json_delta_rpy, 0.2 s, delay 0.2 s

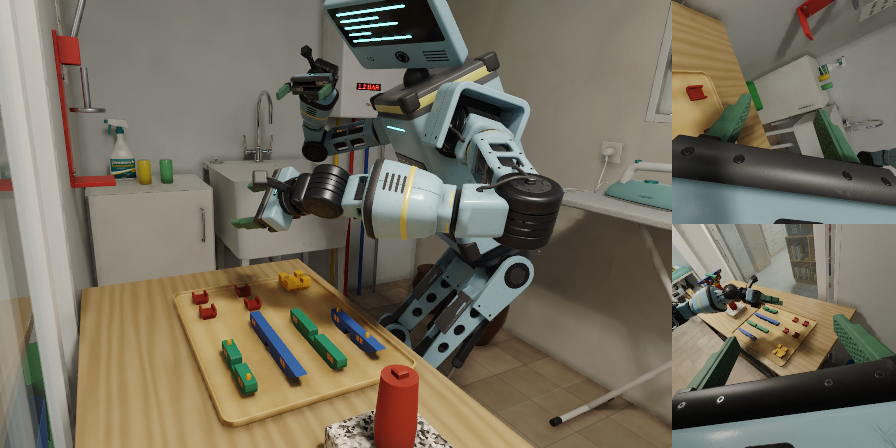R 421 -55 1193, 41 85 -33, 89 -44 -4, 110. L 547 317 977, 66 -70 -28, -34 -61 71, 74. Base. Camera 507 1177 1179, -15 -95 -27, -99 15 4

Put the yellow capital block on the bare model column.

{"left": {"position": {"x": -0.3, "y": -12.2, "z": -13.3}, "rotation": {"roll": 5.9, "pitch": 9.1, "yaw": 1.2}}}
